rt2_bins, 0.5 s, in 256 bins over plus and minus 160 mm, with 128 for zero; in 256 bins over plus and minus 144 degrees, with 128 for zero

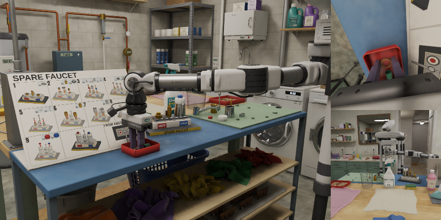R 497 644 877, 0 0 -100, 99 15 0, 31. Base. Camera -339 1082 1208, 82 -54 -21, -55 -84 1

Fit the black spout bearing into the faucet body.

0 128 128 131 128 128 128 149 128 128 128
